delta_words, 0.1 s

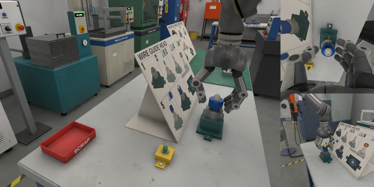R 246 273 493, 0 100 0, 93 0 -38, 55, tips 0 -40 176, 30 37 178, 0 38 178, -30 37 178. Base. Camera 1236, 0 46 89, 100 0 0

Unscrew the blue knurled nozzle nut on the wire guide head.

R right 1 away 2 cw 27 close 1t500500500i500500500m500500500r500501500
